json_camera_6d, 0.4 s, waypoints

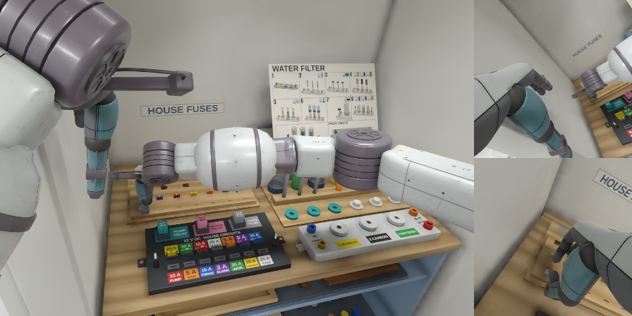R -268 133 909, -21 84 51, -26 -55 79, 8, tips 24 38 133, 26 79 135, 9 54 93. L -207 -14 459, -26 72 65, 32 70 -64, 119, tips 22 14 152, 30 -130 154, 6 -130 154. Base. Camera 650, 7 -85 -52
{"right": {"position": [-0.268, 0.133, 0.909], "rotation": [-0.941, -0.032, -0.336, -0.264, -0.548, 0.794], "gripper": 0.008, "thumb": [0.024, 0.038, 0.133], "index": [0.026, 0.079, 0.135], "middle": [0.009, 0.054, 0.093]}, "left": {"position": [-0.207, -0.014, 0.459], "rotation": [0.912, -0.044, 0.409, 0.321, 0.697, -0.641], "gripper": 0.119, "thumb": [0.022, 0.014, 0.152], "index": [0.030, -0.130, 0.154], "middle": [0.006, -0.130, 0.154]}, "base": [0.000, 0.000, 0.000]}

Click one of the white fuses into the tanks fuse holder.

{"right": {"position": [-0.271, 0.143, 0.916], "rotation": [-0.934, -0.039, -0.355, -0.274, -0.555, 0.785], "gripper": 0.009, "thumb": [0.024, 0.039, 0.133], "index": [0.026, 0.078, 0.135], "middle": [0.009, 0.054, 0.092]}, "left": {"position": [-0.207, -0.014, 0.459], "rotation": [0.912, -0.045, 0.408, 0.321, 0.697, -0.641], "gripper": 0.119, "thumb": [0.022, 0.014, 0.152], "index": [0.030, -0.130, 0.154], "middle": [0.006, -0.130, 0.154]}, "base": [0.000, 0.000, 0.000]}
